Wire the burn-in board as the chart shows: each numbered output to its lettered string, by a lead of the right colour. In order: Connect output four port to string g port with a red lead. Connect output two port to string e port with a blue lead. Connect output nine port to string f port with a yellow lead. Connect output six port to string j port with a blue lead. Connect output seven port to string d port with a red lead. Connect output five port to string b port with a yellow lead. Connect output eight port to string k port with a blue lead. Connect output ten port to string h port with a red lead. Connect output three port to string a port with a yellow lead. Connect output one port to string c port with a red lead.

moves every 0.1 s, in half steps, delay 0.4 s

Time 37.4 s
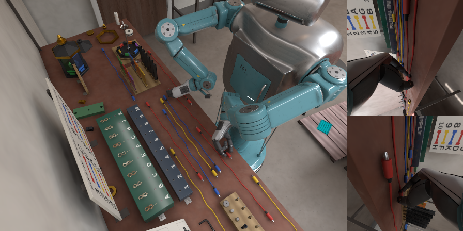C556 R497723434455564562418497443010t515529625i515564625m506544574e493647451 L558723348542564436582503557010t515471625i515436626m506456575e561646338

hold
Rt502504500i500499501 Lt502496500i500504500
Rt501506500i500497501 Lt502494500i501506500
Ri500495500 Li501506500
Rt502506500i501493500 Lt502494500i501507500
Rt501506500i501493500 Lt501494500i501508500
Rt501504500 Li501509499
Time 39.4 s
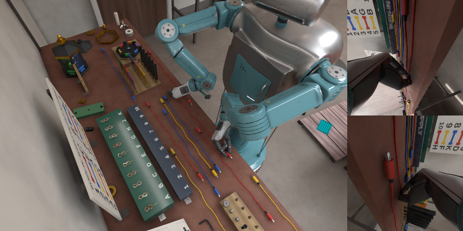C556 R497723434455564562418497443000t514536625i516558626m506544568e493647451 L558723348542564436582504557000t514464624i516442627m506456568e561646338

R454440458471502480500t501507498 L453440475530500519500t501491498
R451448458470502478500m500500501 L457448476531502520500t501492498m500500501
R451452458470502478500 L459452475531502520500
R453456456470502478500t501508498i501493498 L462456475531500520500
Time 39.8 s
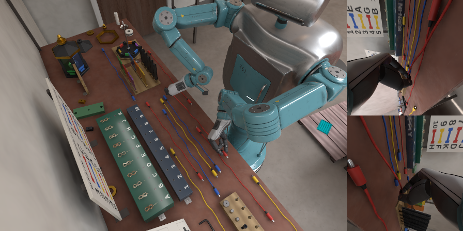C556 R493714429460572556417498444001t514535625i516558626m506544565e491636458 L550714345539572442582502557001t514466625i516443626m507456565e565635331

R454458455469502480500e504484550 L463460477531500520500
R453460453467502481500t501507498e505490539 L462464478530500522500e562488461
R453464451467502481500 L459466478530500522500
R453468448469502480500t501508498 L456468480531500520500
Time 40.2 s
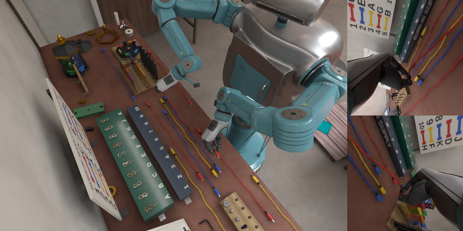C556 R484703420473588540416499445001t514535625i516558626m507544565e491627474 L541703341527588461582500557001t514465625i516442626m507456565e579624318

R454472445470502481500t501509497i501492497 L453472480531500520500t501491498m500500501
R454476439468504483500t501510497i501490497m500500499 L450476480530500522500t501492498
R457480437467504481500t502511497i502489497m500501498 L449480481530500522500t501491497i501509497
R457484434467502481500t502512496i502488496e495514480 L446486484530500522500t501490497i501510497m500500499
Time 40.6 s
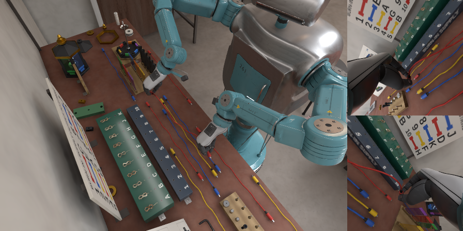C556 R475695408488597519415500447001t514535625i516559626m507544565e491625482 L532695337513597482582500557001t514465625i516442626m507456565e593622309

R456488429467502481500t502513496i502487496e495518470 L441488485530500522500t502488496i502511496m500500498
R458492425468504483500i502487495m500500499e495524464 L440492487531500520500t502487496i502512496
R459496424467504484500e495530459 L438496488531500520500t502486496i502514496m500499498
R462500424467504484500 L438502491530500522500i502514495
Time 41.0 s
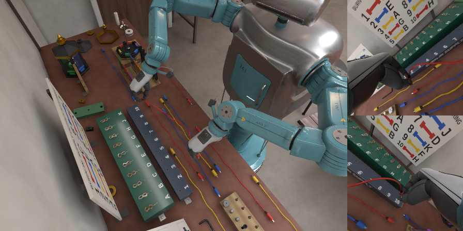C556 R465690395502600496414500449001t514536624i516559626m507545564e491628482 L521690333498600504582499557001t514465625i516442626m507456566e601625304

R466504429466502482500 L439510495530500522500e487532501
R473514436467502484500 L443528500530500522500e486540502
R479524444468502483500 L447546507530500522500e480552505
R491540457474502486500 L457564517524498518500
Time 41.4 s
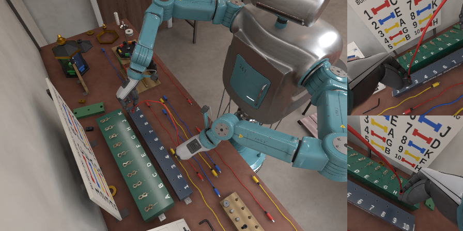C556 R457687378516595473413500451001t514536625i516558626m507545563e490633474 L507688331483595526582499557001t514465624i516442626m507455564e602631303

R500554470478502490500 L468576521520498514500
R504552483488500495500t502511496i501490496 L482568519512500508500
R503546492t502510497i501491497 L492552509
R503526495t501507498i500494498 L497528505t502488496i502512496m500500499
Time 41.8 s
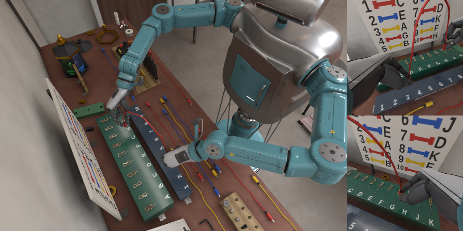C556 R451689363527583452412500452001t514536625i517558626m507545563e490643465 L494693332469583546583499556001t514465625i516443626m507455563e598639303

Rm500499502 Lt501492498i501508498
Lt501493498i501507498m500501501
Rt501507498m500499502 Lt501492498m500501502
Lm500501503
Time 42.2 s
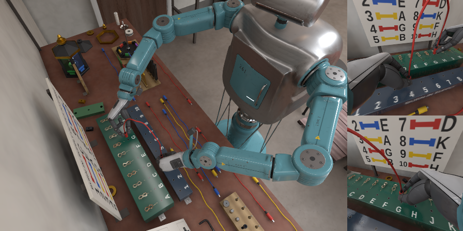C556 R451699359531577444412500452001t515536624i516558626m507545563e491652462 L489706335464576554582499557001t514465625i516443626m507455563e595651305

hold
R500504500i501492498 L500502500t501491497i501509497
R501510501t501508498 L500504497t502491497
R501514501 L499506496m500500499
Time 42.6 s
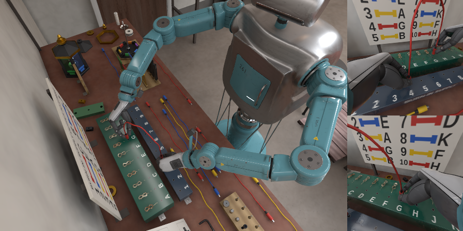C556 R452701358531577444412500452001t515536624i516559626m507544565e491653461 L489707336464576554582499557001t514465625i516442626m507456564e594652306

R500512503m500501500 L499510499
R499510501 L499510501
R500510500 L500508500
R501510499 L500510500
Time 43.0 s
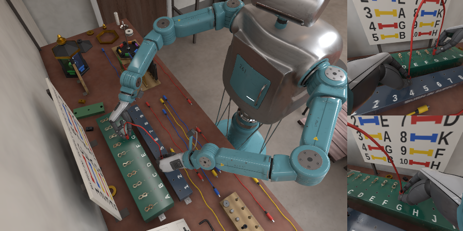C556 R452702359531577444412500452001t515536625i516559626m507544565e491653461 L489708335464576553582499557001t515465625i516442626m507456566e594652306

R500510500500500500500i501491497 L500510500
R500512500t500510497i502490497m500500499 L500512500500500500500t500489497i502510497
R499512501t500511496i502488496 L500512500t500488496i502511496m500499499
R500512500t500513496i502487496m500500498 Lt500486496i502513496m500499498
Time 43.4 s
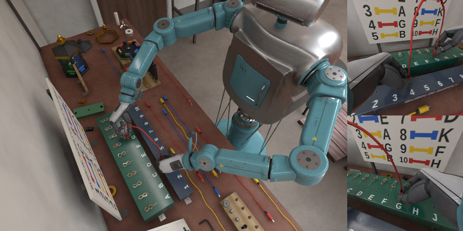C556 R452704359531577444412500452001t515536625i516559626m507545565e491655461 L489709335464576554582499557001t515465625i516442626m507456565e594653306

Rt500514495i502486495 L500510500t500485495i502514495
Rt500515494i502484494 Lt500484495i502516495
Li503517494
Rt500515495
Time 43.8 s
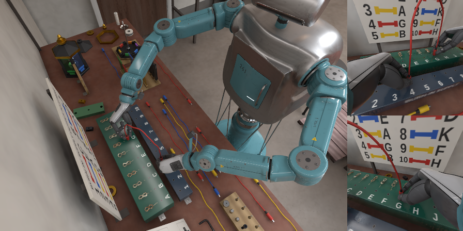C556 R452704359530576443412499452000t515536624i516558626m507545564e491655461 L489710335463576554582500557001t516465624i516443626m507455564e594654306

hold
R500510500t500519494i503482493 L501510501t500480493i503520492
R500514503t501524490i504477490 L501514501t501475490i504525489
R500518503t502525490i505476489 L503518500t502474489i505526488
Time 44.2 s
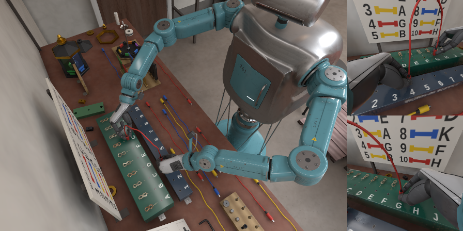C556 R452704359530576443412499452000t515536624i516558626m507545563e491656461 L489710335463576554582500557001t516464625i516442626m507455563e594654306

R500522503 L503522500
R500526503t501524490i503475489 L503526500
R501528501 L501528501
R501530501 L501530501
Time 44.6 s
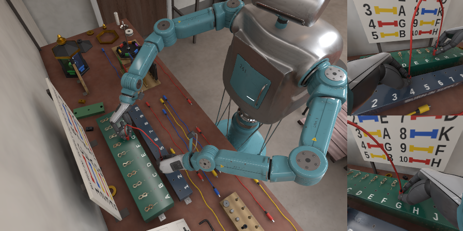C556 R452705359530576443412499452000t515537624i517558626m507545563e492656461 L489710335463576554582500557000t515464624i516443626m507455563e594654306

hold
hold
hold
R500514500t500520492i502479491e500494497 L503514500t500480492i504521491e499496501
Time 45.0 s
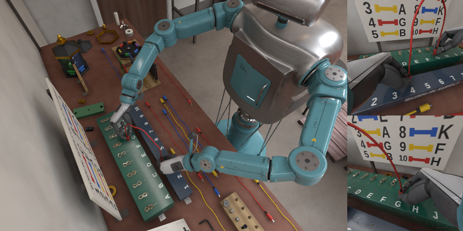C556 R452706359530576443412499452000t516537624i518558626m507545563e492657461 L489712335463576554582501557000t516464624i516443626m507455563e595655306

R500508500t500508498i500492498 L503508500t500492497i502508497e497490500
R501502501t500499500i500501500 L503502500t500501500i501500500
R498496504t500499500i500501500 L504498496t500501500i500499500
R494490511t500498500i500501500 L508492488497500500500t500502500i499499500
R490478519t500498500i500501500 L514484482496500501500t500502500i499499499
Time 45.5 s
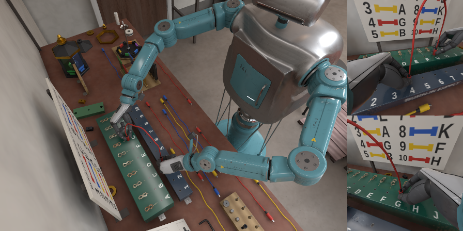C556 R452706359530576443412499452000t516537624i518558626m507545563e492656461 L489712335463576554582500557000t516463624i516443626m507455563e594655306

R487462530497500508500t500495500i500504500m500500501 L524472484491500502500t500505500i499495499m500500502
R483450542492500518500t499495500i498505499m500499505 L535466491487500504500t500505500i500494499m500499504
R486452545490500528500m500498507 L542468505484500503500t499504500m500501505
R493460541490500531500i498502499m500498508 L543474521481500503500i500498500m500502507
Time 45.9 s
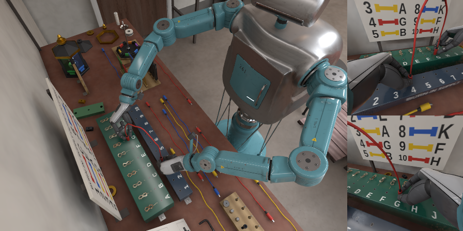C556 R451705360531577444412500452002t516535624i518560626m507545563e491655462 L490711334464577553582500557002t516465624i516441626m507455563e595653305

R502462536491500532500i499500500m500500503 L543474524480498502500m499502506
R504462534492502534500m500500502 L544470522477498499500m499501505
R502458533498504537500m500500502 L550464520476498494500
R505456533502508536500 L552462516474498491500m500500502e513462494
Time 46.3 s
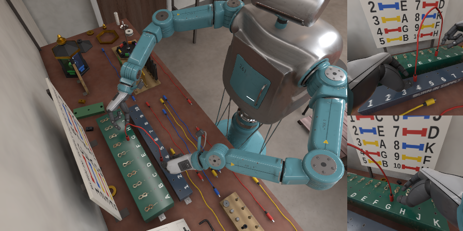C556 R447696368521577440413487453009t516530625i516564626m507543567e490650473 L497705332462580546582507557010t516470624i516436625m507455566e603652302

R511460533510510532500m499500502 L549464510472496487500
R518466535518514527500m499501502 L544468507470494481500
R525478537526514520500e500478518 L534476505470494478500
R529488536529514514500m500501501e498472510 L527484503472496477500
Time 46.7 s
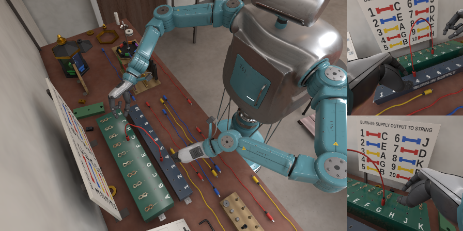C556 R447688375501577436418463455009t515530624i516565626m507543571e491653485 L506699336462587531581516556010t515471624i515435625m506457573e609650300

R532498536531516510500e497472503 L521492500473496476500
R533502535532516506500 L517494501476496476500
R533506535535514503500 L513498499477498477500
R535510533537512502500 L511502498476498479500
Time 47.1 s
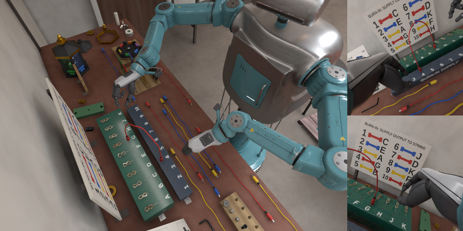C556 R450680383479582447423452457009t515530624i516565626m506543574e492653492 L516692337471595511581519556010t515471624i516435625m506457574e607642300

R536516532537512502500 L513506499476498479500
R536518532537510502500 L514506498477496477500e460478522
R536522532537510502500 L516512497477498477500
R536524532537510502500 L519514497477498480500
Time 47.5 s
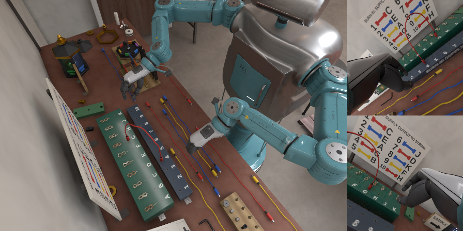C556 R456680392469590469421458456009t515530624i516565626m506543574e491647492 L521690337487599492582515555010t515471624i516435625m506457574e600636303

R541530531537508502500 L521518497477498480500
R544534531537506502500e496494463 L524522497479498479500
R544538531538506504500e497498460 L527526497479500479500
R544542531538506504500e497504457 L529530496477500480500
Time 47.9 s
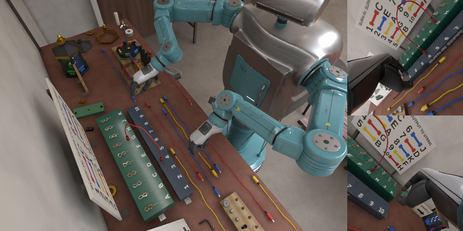C556 R464684400465594496418468452009t515530624i516565626m506543574e490645487 L524692335503597475584511554010t515471624i516435625m506457574e592632307

R546548531537504502500 L530534497477500480500
R546550531537504502500e500508452 L530536497477500480500
R546554531537504502500e502496442 L533538498477500480500e466504528
R548556530537502502500e505490434 L536542498477500480500e463500533
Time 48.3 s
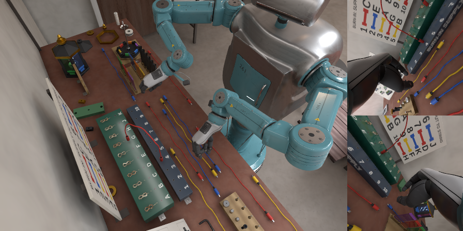C556 R473691408463590523416479449009t515530624i516565626m506543574e489644480 L530696334518590460584507553010t515471624i516435625m506457574e586632311

R546560531534502505500e508498431 L534548499478500482500e463514533
R544562528529500506500e513504427 L532554503480500483500e467534532
R531556520522500507500e515508439 L528552507482500489500e470542527
R519544512511500506500e514508453 L519542510488500495500
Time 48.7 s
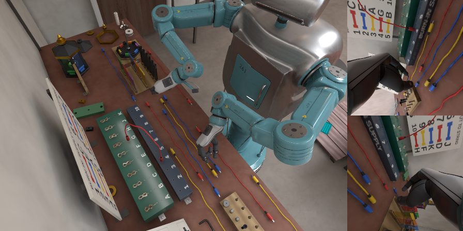C556 R482701416462580547415491448009t515530624i516565626m506543574e489645469 L538704333530578446585504552010t515471624i516435625m506457574e579634316

R511526506 L509524508
R504508502500500500500
L500502500
hold
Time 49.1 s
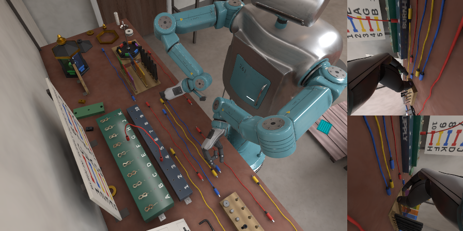C556 R491713423458566563415498447009t515530624i516565626m506543574e492646455 L545714333538565435586502552010t515471624i516435625m506457574e572640323

R499502499
R497510497500502500500 L500508500501500501500
R496518496 L500516500
R497524497 L500520500501502501500
R500524500 L500520500
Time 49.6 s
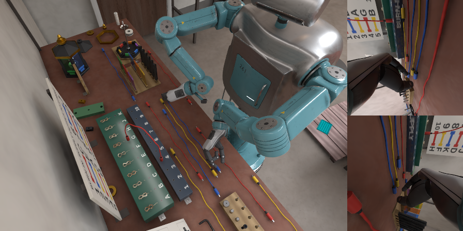C556 R492716423458564564415497447009t515530624i516565626m506543574e493646452 L546717334539563433586502552010t515471624i516435625m506457574e570643324

R501520501 L501520501
R503516500 L503516503
R503512500 L503512503
R501508501 L503510500
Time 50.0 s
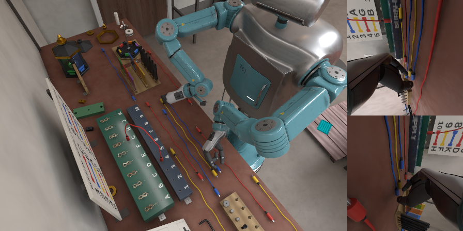C556 R492720423458564565415498447009t515530624i516565626m506543574e493649451 L546720334538564433586503551010t515471624i516435625m506457574e570645324

hold
R499506501
Rt500499500i500501500
Lt502501500
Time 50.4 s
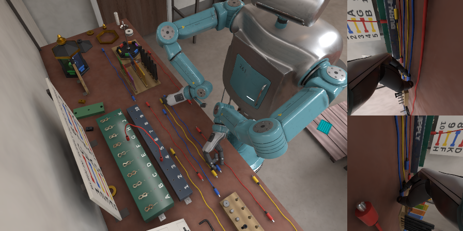C556 R492723423458564564415497447009t515530624i515564626m506543574e494651450 L546723334537564433586503551010t515471624i515435625m506457574e570648325

Rt500503500i500498500 Lt502498500i500503500
R499504501t500505500i500496500 Lt501496500i500505500
R499502501
Rt501505500i500496500 Lt501495500i500506500
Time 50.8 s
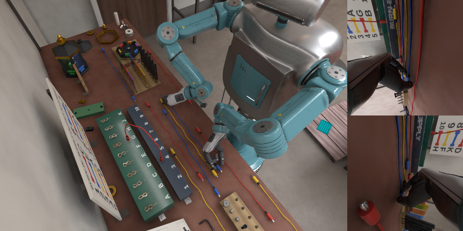C556 R492723423458564564415497447009t515530624i515563625m506543574e494652450 L546723334537564433586503551010t514470624i515435625m506457574e570648325

R500500500t501505500i500495500 Lt502495500i501506500
Rt501500500i500497500 Li501507500
Rt502504499i501496499 Lt501495500i501508499
Rt501507497i501494497m500500497 Lt501498499i501506498
